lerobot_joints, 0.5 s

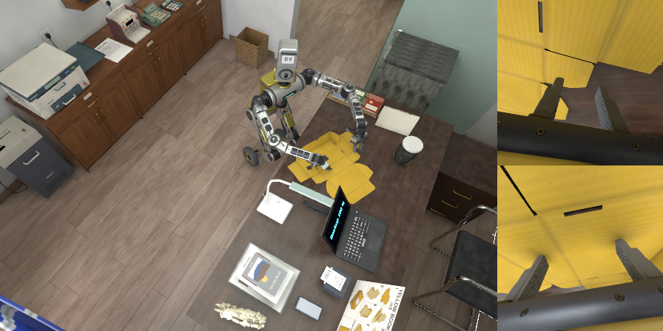R joints 78 18 -71 50 102 -78 -64, 592 -54 778, -1 57 -82, -100 -2 0, 94. L joints 92 27 -90 61 84 -73 33, 644 184 808, 34 -8 -94, 3 100 -7, 45. Torso joints 230. Base. Camera 1159 -1085 2540, -42 29 -86, 58 82 0
{"right_j1.pos": 78.3, "right_j2.pos": 18.1, "right_j3.pos": -70.5, "right_j4.pos": 49.8, "right_j5.pos": 102.2, "right_j6.pos": -78.2, "right_j7.pos": -63.8, "right_grip.pos": 85, "left_j1.pos": 91.9, "left_j2.pos": 27.5, "left_j3.pos": -89.7, "left_j4.pos": 60.8, "left_j5.pos": 83.8, "left_j6.pos": -72.8, "left_j7.pos": 33.2, "left_grip.pos": 41, "t1.pos": 230.5, "forward.pos": 0.0, "left.pos": 0.0, "turn_left.pos": 0.0}

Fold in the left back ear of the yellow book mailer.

{"right_j1.pos": 77.5, "right_j2.pos": 17.8, "right_j3.pos": -71.1, "right_j4.pos": 49.7, "right_j5.pos": 101.7, "right_j6.pos": -77.8, "right_j7.pos": -64.3, "right_grip.pos": 85, "left_j1.pos": 88.5, "left_j2.pos": 24.9, "left_j3.pos": -90.0, "left_j4.pos": 58.8, "left_j5.pos": 81.8, "left_j6.pos": -70.0, "left_j7.pos": 34.2, "left_grip.pos": 41, "t1.pos": 229.9, "forward.pos": 0.0, "left.pos": 0.0, "turn_left.pos": 0.0}
